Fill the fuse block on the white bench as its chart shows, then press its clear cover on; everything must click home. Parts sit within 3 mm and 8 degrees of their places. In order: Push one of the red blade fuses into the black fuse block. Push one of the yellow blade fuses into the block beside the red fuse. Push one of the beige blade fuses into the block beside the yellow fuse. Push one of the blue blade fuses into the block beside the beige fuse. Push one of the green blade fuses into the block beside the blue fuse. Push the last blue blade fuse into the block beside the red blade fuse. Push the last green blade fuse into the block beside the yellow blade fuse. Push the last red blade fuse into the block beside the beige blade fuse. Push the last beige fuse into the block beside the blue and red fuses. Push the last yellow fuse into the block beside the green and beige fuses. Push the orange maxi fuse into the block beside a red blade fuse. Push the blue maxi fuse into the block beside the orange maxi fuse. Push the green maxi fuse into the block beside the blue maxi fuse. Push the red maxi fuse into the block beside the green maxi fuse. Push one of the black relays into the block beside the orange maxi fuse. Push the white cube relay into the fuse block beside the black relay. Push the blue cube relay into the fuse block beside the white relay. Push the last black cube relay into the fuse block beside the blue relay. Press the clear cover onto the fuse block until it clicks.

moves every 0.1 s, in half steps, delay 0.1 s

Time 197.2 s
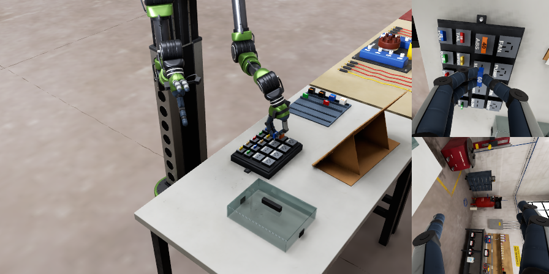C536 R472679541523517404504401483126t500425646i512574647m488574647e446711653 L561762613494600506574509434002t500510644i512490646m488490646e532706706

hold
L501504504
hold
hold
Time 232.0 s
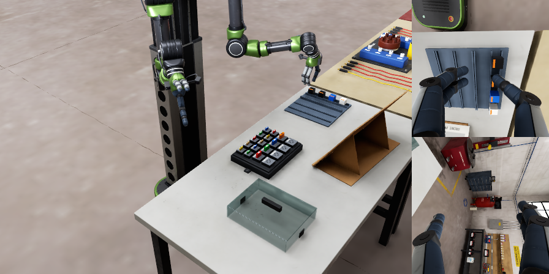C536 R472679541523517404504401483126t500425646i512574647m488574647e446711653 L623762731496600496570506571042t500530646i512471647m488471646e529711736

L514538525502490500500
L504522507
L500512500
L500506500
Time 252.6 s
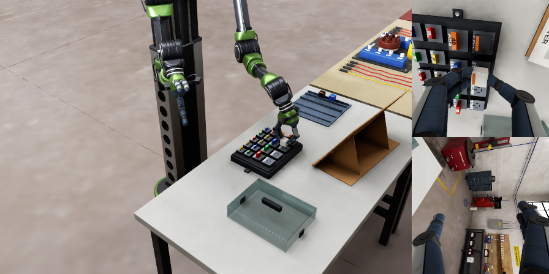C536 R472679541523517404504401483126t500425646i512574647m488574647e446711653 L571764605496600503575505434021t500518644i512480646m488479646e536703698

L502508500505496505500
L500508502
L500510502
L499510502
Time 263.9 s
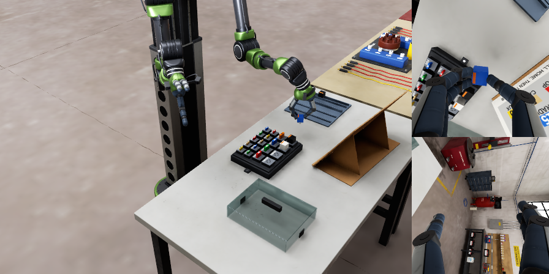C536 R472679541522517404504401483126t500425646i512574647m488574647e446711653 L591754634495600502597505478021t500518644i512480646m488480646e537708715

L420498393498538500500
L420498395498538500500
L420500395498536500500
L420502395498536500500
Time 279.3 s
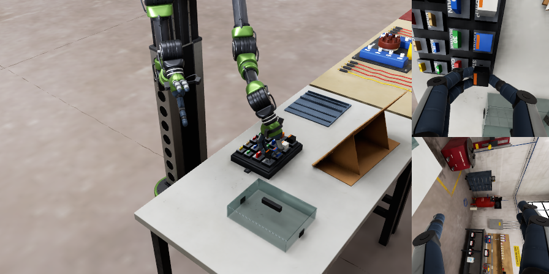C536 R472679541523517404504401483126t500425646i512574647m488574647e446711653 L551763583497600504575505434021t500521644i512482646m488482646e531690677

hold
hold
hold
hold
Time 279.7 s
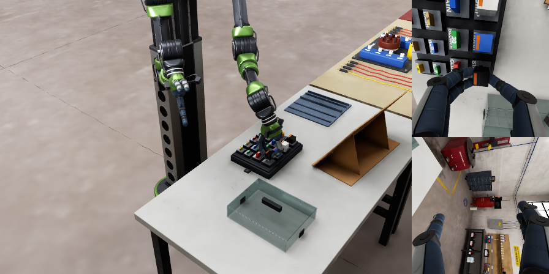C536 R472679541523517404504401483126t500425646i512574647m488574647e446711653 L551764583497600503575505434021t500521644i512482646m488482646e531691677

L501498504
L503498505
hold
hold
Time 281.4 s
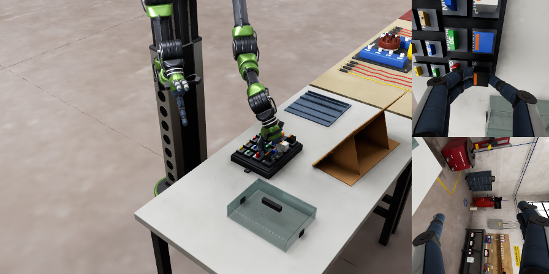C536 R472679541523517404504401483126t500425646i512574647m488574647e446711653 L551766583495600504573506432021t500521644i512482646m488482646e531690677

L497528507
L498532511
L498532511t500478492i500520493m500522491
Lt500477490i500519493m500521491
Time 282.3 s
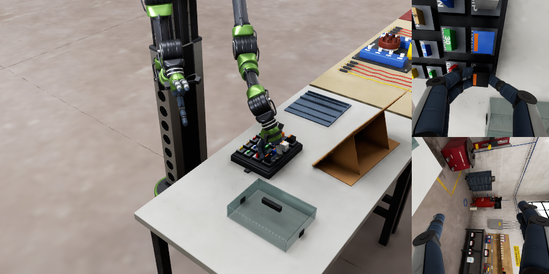C536 R472679541523517404504401483126t500425646i512574647m488574647e446711653 L551769583495600503573506431022t500520643i512481645m488482646e532689676

L501502504t500501500i500499500m500499500
L500498502t500502500i500498500m500498500
L500494502t500503500i500497500m500497500
L499486504t500506501i500493500m500492500
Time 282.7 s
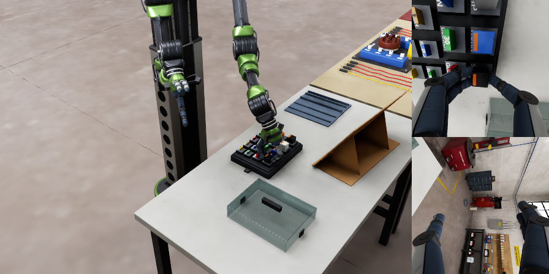C536 R472679541523517404504401483126t500425646i512574647m488574647e446711653 L551769583495600503573506431028t500523644i512478646m488479646e531690676

L499468504496494499500t500506501i500493500m500491500
L499450506494488499500t500504501m500494500
L501450506489476498500t500502501i500498501
L504462507485464499500i500499501
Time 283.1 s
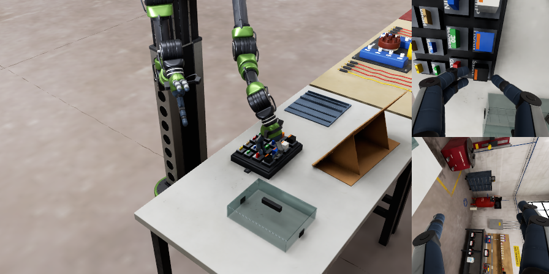C536 R472679541523517404504401483126t500425646i512574647m488574647e446711653 L551763583496600501576504435040t500529645i512472646m488471646e531691679

L504474507486456501500
L506478507486454501500t500501500
L508480506486454503500
L508480508486454503500
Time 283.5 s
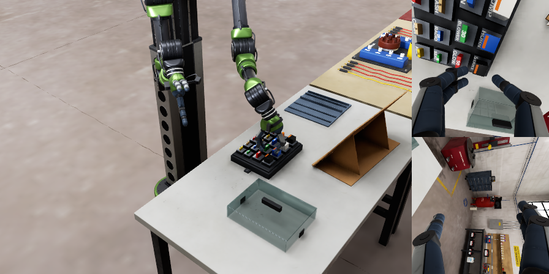C536 R472679541523517404504401483126t500425646i512574647m488574647e446711653 L552758583496599490591499458041t500530645i512471647m488471646e530694683

L509482510487454505500
L511484512487452505500
L513484511487452505500
L513486511487452507500
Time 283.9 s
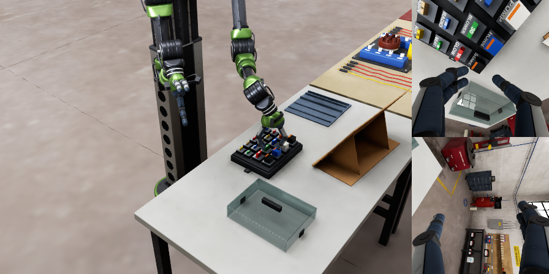C536 R472679541523517404504401483126t500425646i512574647m488574647e446711653 L553756585497598482598499482042t500530645i512471647m488471646e529695684

L513486511489454507500
L515488513490454509500
L515488513490454509500
L515490513488454509500
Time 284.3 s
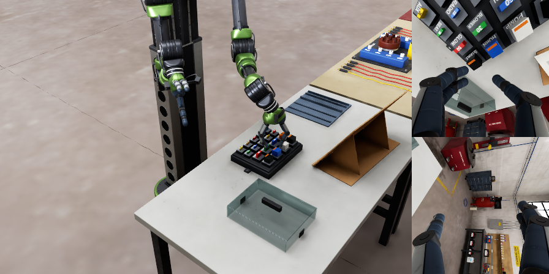C536 R472679541523517404504401483126t500425646i512574647m488574647e446711653 L556753586500596473599504514042t500530645i512471647m488471646e530696685

L515490513488454511500
L516492515488454511500
L518492514491454512500
L518494514491454512500
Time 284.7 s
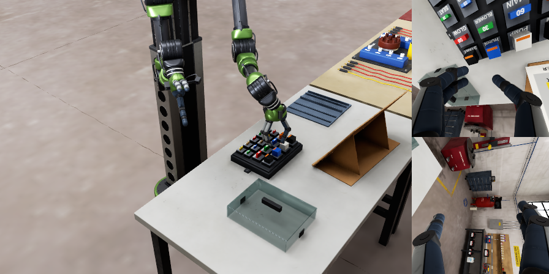C536 R472679541523517404504401483126t500425646i512574647m488574647e446711653 L559752588502594467591512540042t500530645i512471647m488471646e531696686

L517494512491454512500
L517494512489454513500
L518494514489454513500
L518496514491456514500
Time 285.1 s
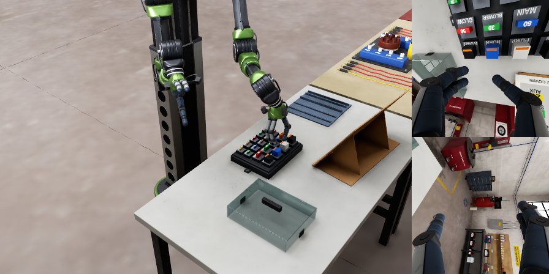C536 R472679541523517404504401483126t500425646i512574647m488574647e446711653 L562751589505592461575522562042t500530645i512471647m488471646e533696686

L518498514491456514500
L518496514491456514500
L518496514491454514500
L518496514491454516500
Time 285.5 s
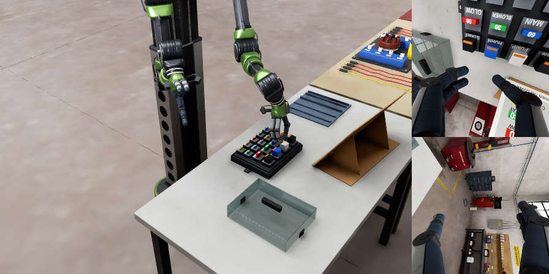C536 R472679541523517404504401483126t500425646i512574647m488574647e446711653 L565751591508590458554531578042t500530645i512471647m488471646e534696686

L518498514491454516500
L517498512490456517500
L518498514491456516500
L518498514491456516500
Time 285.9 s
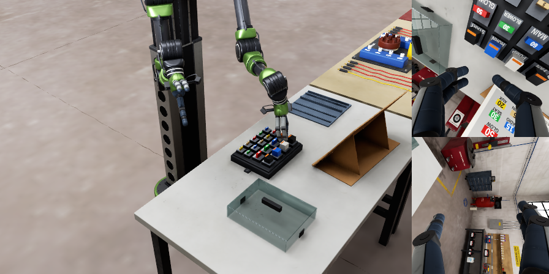C536 R472679541523517404504401483126t500425646i512574647m488574647e446711653 L568751593511589456528540587042t500530645i512471647m488471646e537697687

L518498514492456518500
L515498513491458516500
L512498509494470512500
L506498507497484507500
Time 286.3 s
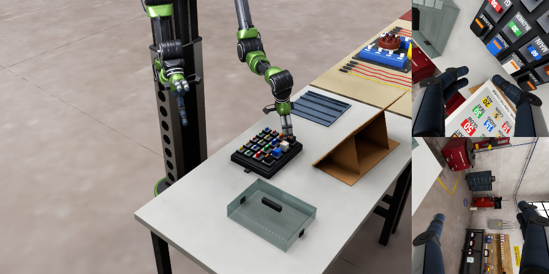C536 R472679541523517404504401483126t500425646i512574647m488574647e446711653 L571751595514588455502545589042t500530645i512471647m488471646e539697688

hold
hold
hold
L505498505497486505500
L512498509494470512500
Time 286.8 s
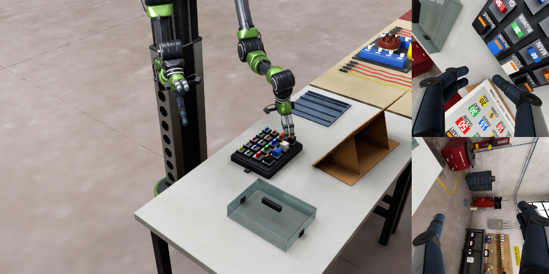C536 R472679541523517404504401483126t500425646i512574647m488574647e446711653 L571751595514588455499546589042t500530645i512471647m488471646e539697688

L517500512493458516500
L518500514494456518500
L518498514494456518500
L517498512492456518500
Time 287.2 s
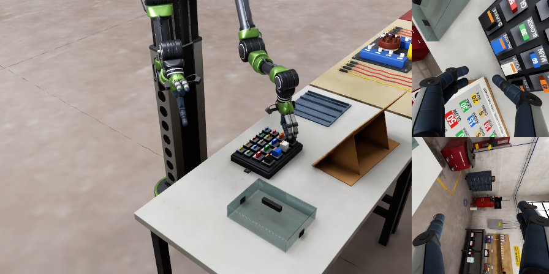C536 R472679541523517404504401483126t500425646i512574647m488574647e446711653 L574751597517588455475548584042t500530645i512471647m488471646e541697689

L517498512492454518500
L517498512494454520500
L517498512494454520500
L518498514496456519500
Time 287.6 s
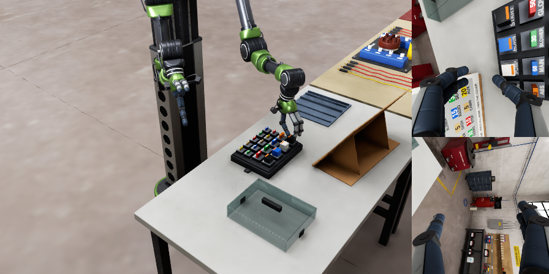C536 R472679541523517404504401483126t500425646i512574647m488574647e446711653 L577751599519588457448546572042t500530645i512471647m488471646e543698691

L518500514496456517500
L518498514496456517500
L517498512496454517500
L517498512496454519500
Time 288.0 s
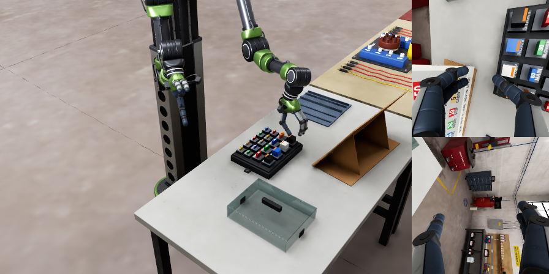C536 R472679541523517404504401483126t500425646i512574647m488574647e446711653 L580751601521589460426541554042t500530645i512471647m488471646e545698692

L519498512496454519500
L517498512496456517500
L517498512496456517500
L517498512498454517500
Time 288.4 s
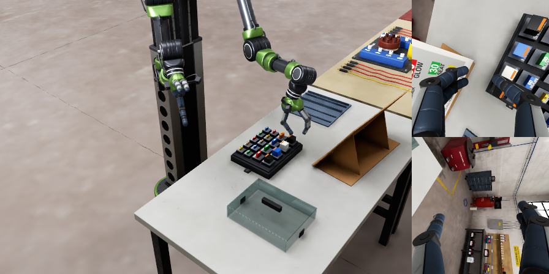C536 R472679541523517404504401483126t500425646i512574647m488574647e446711653 L583751602522591464411533530042t500530645i512471647m488471646e547699694

L517498512498454517500
L517498512500454516500
L519498512500454516500
L519498512500454516500
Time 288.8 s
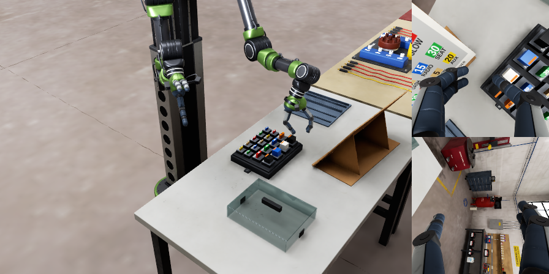C536 R472679541523517404504401483126t500425646i512574647m488574647e446711653 L586750604522593470403524504042t500530645i512471647m488471646e548699696

L519498512500454516500
L517498512500454516500
L517498512499454515500
L517500512501454514500
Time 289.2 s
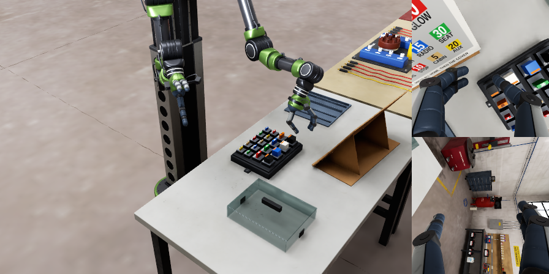C536 R472679541523517404504401483126t500425646i512574647m488574647e446711653 L589750606520595476404514477042t500530645i512471647m488471646e549699697

L517500512501454514500
L517498510503454514500
L517498510503454514500
L519498510503454514500
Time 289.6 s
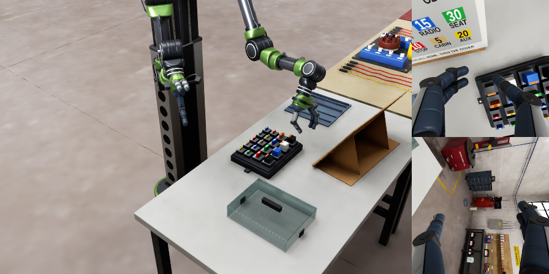C536 R472679541523517404504401483126t500425646i512574647m488574647e446711653 L592751608518597482413507451042t500530645i512471647m488471646e550700699

L519498512503454514500
L517498512505454513500
L517498512505454513500
L517498510507454511500
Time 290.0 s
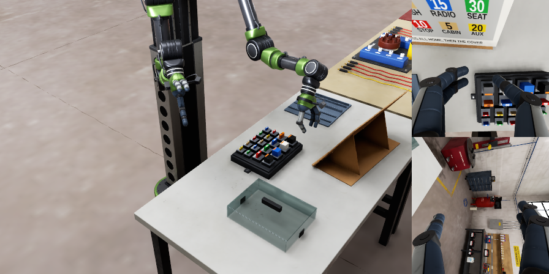C536 R472679541523517404504401483126t500425646i512574647m488574647e446711653 L596751610513599489429502429042t500530645i512471647m488471646e551700699

L517498510507454511500
L517498510509454510500
L519498512509452510500
L519498512510452510500
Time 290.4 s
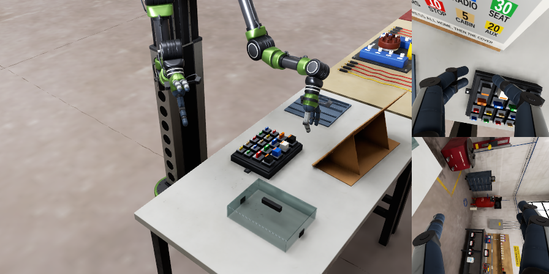C536 R472679541523517404504401483126t500425646i512574647m488574647e446711653 L598751611509600497451502413042t500530645i512471647m488471646e552699699

L519498510512454509500
L516498509512458509500
L510498506510470506500
L505498505
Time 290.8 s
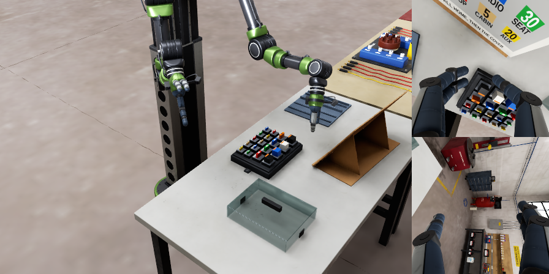C536 R472679541523517404504401483126t500425646i512574647m488574647e446711653 L602751613502600506476506403042t500530645i512471647m488471646e554698697

hold
hold
B501500499
B505499492
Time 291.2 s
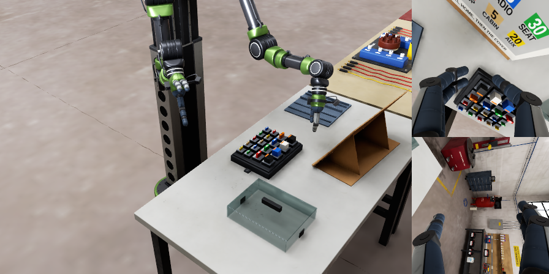C536 R472679541523517404504401483126t500425646i512574647m488574647e446711653 L602750613501600507480507402042t500530645i512471647m488471646e554698696

B512497480
B521494464
B530491450
B537489439
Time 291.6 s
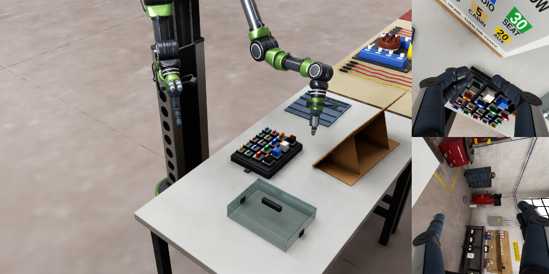C536 R462678537515517403503401484126t500425646i512574647m488574647e444711648 L597750599502600507473507404042t500530645i512471647m488471646e556697681

B542487431
B544486426
B545486424
B543486426
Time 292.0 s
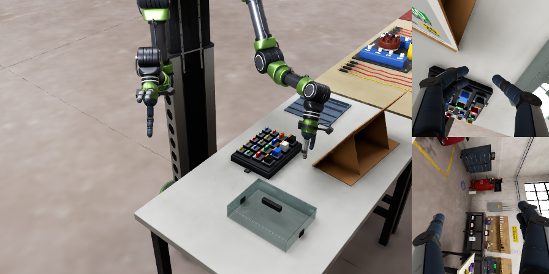C536 R435679524496517402500402483126t500425646i512574647m488574647e439711638 L579751558503600507454507411042t500530645i512471647m488471646e555698647

B540487431
B535489440
B529491451
B521494465
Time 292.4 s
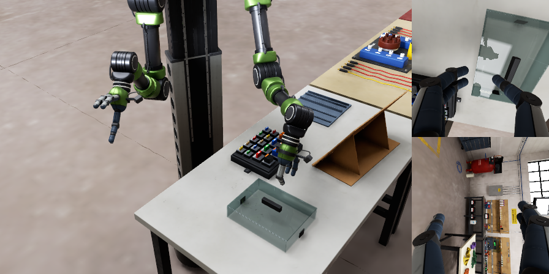C536 R406679519477517404496402483126t500425646i512574647m488574647e433711631 L554751525505600506438508422042t500530645i512471647m488471646e548698619

B512497480
hold
hold
hold
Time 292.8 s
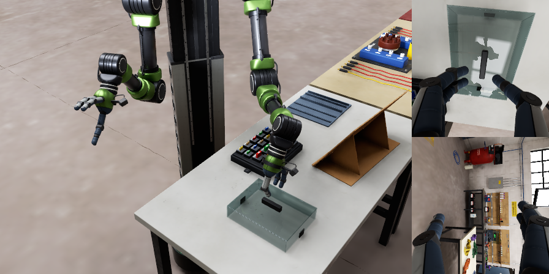C536 R398679519472517406495402483126t500425646i512574647m488574647e431711629 L547751517505600506434508425042t500530645i512471647m488471646e546698614

hold
hold
hold
hold
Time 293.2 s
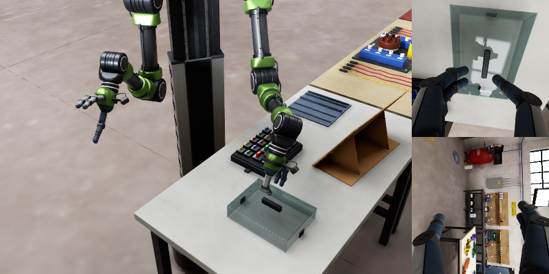C536 R398679519472517406495401483126t500425646i512574647m488574647e431711629 L547751518505600506434507425042t500530645i512471647m488471646e546698614

hold
hold
hold
hold
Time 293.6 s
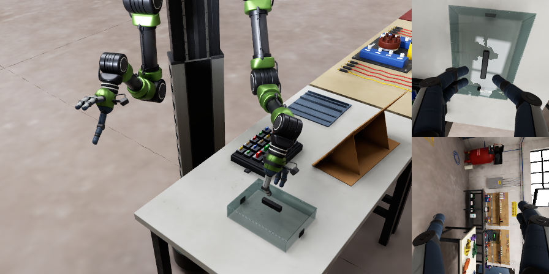C536 R398679519472517405495401484126t500425646i512574647m488574647e431711629 L547750518505600506434507425042t500530645i512471647m488471646e546698614

hold
L504516501i500501500
L507532503500498500500t500497500i500503500m500502500
L507538504t500501500i500501500m500499500
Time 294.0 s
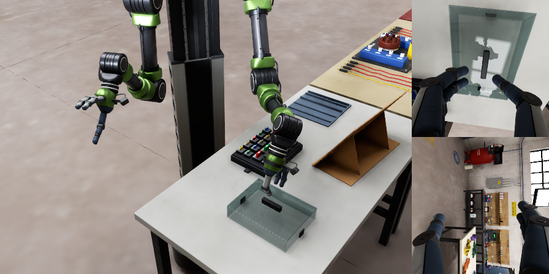C536 R398679519472517405495401483126t500425646i512574647m488574647e431711629 L547752517505600506434507425041t500530645i512471647m488471646e547698614

L505532503t500497500i500503500m500503500
L502522501t500500501i500499500m500500501
L500514502i500499500
Lt500501500m500499500
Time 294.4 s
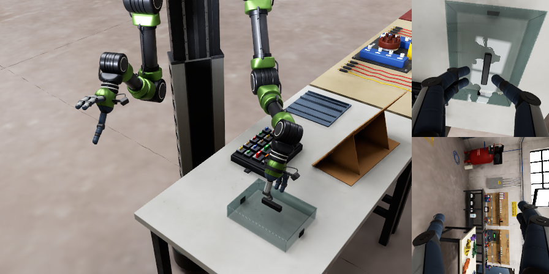C536 R399679519472517405495401484126t500425646i512574647m488574647e431711629 L548758518505600506435508424039t500529646i512473647m488472647e547698614

hold
hold
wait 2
L491516498498502500500t500495500i500505500m500505500
L484534493498504500500
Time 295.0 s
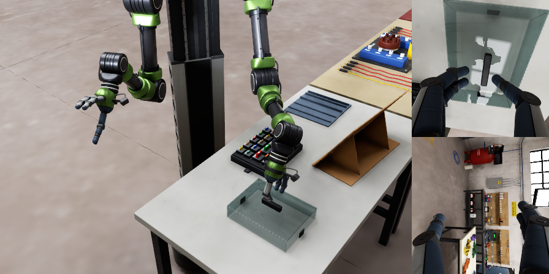C536 R398679519472517405495401484126t500425646i512574647m488574647e431711629 L548758518505600506435507424040t500529645i512472647m488472647e547698614

L484552493t500495500i500505500m500505500
L493556496t500497499i500503499
L498544500t500492498i500506499m500506499
L500528502t500498500i500502500m500502500
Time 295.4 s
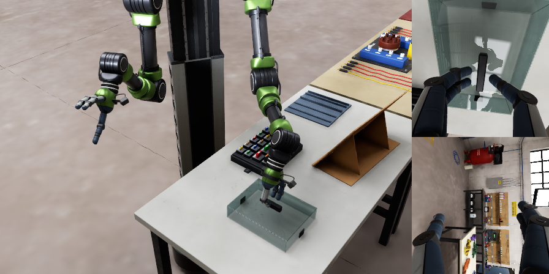C536 R398679519472517405495401483126t500425646i512574647m488574647e431711629 L546767516505600505434507425028t500523645i512478646m488477647e546696612

Lt500495499i500504499m500504499
Lt500503501i500498500m500498500
Lt500503501
Li500497501
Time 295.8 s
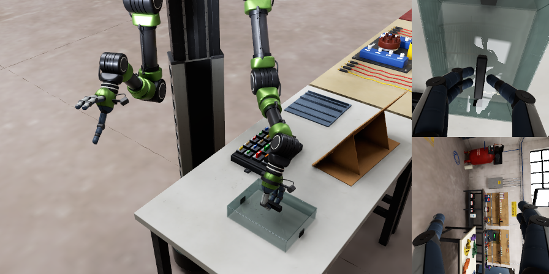C536 R398679519472517405495401484126t500425646i512574647m488574647e431711629 L546769516505600505434507425023t500520644i512480646m488480646e546696611

L500500502t500503501
Lt500503501
L500502502t500504501
L500504502
L500504502502500501500
Lt500505501
hold
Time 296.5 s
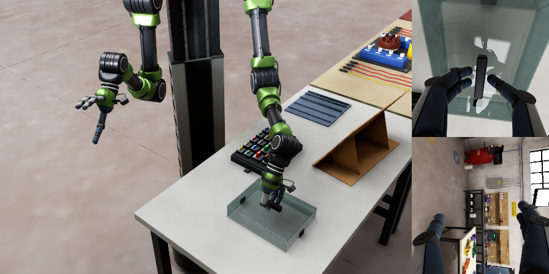C536 R398679519472517405495401484126t500425646i512574647m488574647e431711629 L546769516504600505434506425026t500521645i512478647m488478646e546696611

Lt500506502
hold
Lt500507502
hold
Lt500500502i500504500m500503501
Lt500497501i500505500m500504501
Lt500496500i500505500m500505500
